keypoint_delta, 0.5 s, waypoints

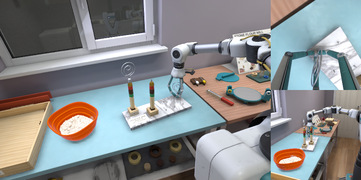R 223 601 849, 0 100 0, -71 0 -70, 10, tips 0 -12 198, 10 7 198, -7 5 197. Base. Camera 637, -4 53 84, 100 8 0

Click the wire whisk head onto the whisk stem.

R488433491493501494509501506t500508497i490492496m507495497 B500500500
